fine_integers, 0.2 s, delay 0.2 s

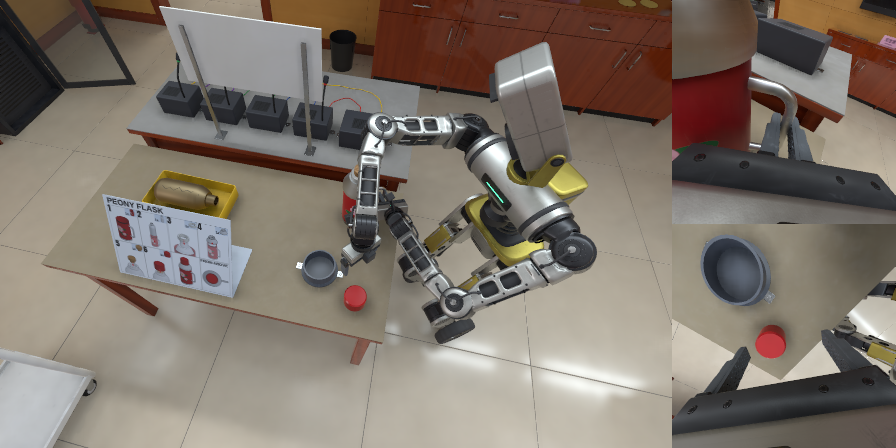R 480 -34 165, 0 -1 -100, -96 -29 0, 100. L 271 -279 110, -18 -92 -34, -98 19 0, 12. Base. Camera 724 345 1089, -21 -49 -85, -93 36 2
48005,-3379,16533,25226,-18638,36,10011,27064,-27852,10979,12942,-15667,9090,1170,0,0,0

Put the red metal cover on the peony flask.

50296,1660,9809,25480,-18398,127,10011,27102,-27814,10983,12976,-15645,9124,0,0,2,2
